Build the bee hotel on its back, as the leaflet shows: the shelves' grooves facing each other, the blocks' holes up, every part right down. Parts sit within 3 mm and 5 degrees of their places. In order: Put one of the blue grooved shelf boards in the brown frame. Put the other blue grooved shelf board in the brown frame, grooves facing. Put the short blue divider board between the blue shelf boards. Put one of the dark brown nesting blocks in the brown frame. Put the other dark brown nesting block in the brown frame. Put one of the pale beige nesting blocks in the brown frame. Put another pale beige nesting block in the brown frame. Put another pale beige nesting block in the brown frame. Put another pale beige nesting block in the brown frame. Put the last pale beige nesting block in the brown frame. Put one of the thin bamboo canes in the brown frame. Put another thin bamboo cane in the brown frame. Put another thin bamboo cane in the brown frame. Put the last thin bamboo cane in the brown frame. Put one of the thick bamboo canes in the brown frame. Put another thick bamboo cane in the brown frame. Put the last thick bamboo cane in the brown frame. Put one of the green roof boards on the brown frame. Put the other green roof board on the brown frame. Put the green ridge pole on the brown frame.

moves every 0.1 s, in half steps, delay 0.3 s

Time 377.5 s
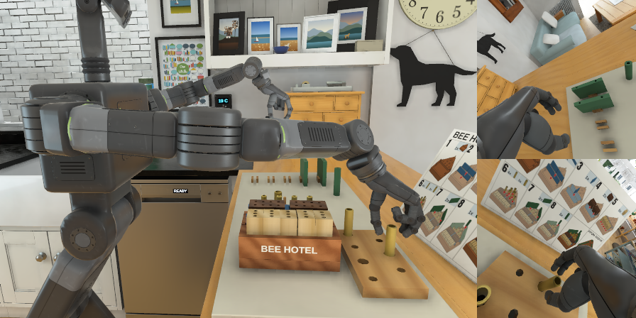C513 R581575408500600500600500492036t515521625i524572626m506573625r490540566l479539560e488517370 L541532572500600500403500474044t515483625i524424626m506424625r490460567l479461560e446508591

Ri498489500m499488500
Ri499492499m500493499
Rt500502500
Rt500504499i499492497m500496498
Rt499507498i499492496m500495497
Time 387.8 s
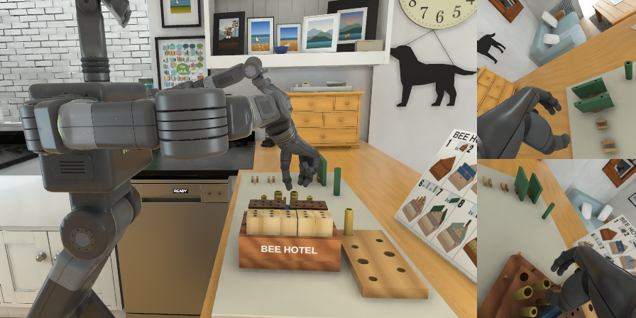C513 R538561447500600499583500556035t515522624i524572625m506572625r490540566l479539560e484510362 L541532572501600500403500474044t515483625i524424626m506424625r490460567l479461560e446507590

R558498468500540500500
R559498466501542498500
R557502465501542498500
R554510466501540498500
R552520468500538500500
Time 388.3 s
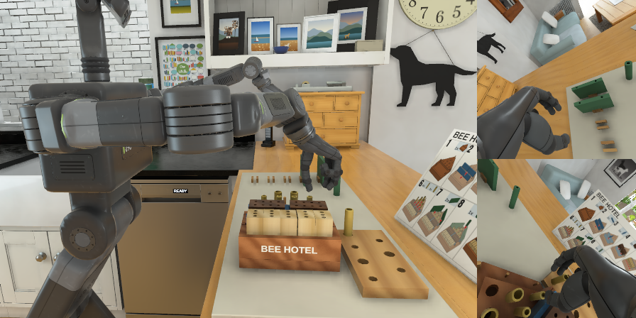C513 R552560440499600500597501526036t515521624i524572625m506572625r490540566l479539560e486510366 L541532572500600500403500474044t515483625i524424626m506424625r490460567l479461560e446507590

R544526473500532500500
R528528482498522499500
R512522490
R504512495501504498500
hold
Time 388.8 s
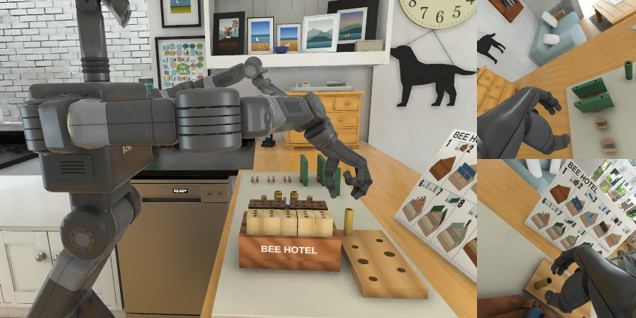C513 R565565433499600500600501495036t515521624i524572625m506572625r490540566l479539560e489512373 L541532572500600500403500474044t515483625i524424626m506424625r490460567l479461560e446507591

hold
R496498499
hold
hold
R498512499
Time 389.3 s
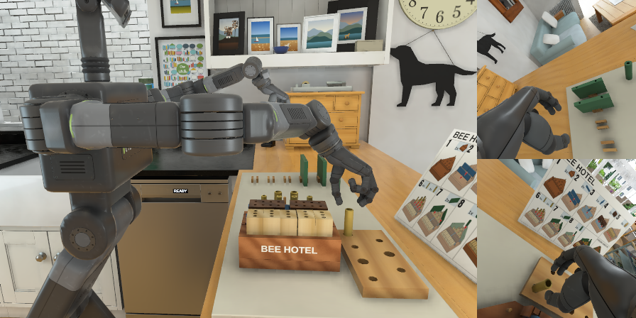C513 R566567432500600500600500492036t515521624i524572625m506572625r490540566l479539560e489513373 L541532572501600500403500474044t515483625i524424626m506424625r490460567l479461560e446507591

R497528501498500499500
R496538501
R496534501
R498520499
R498508499
hold
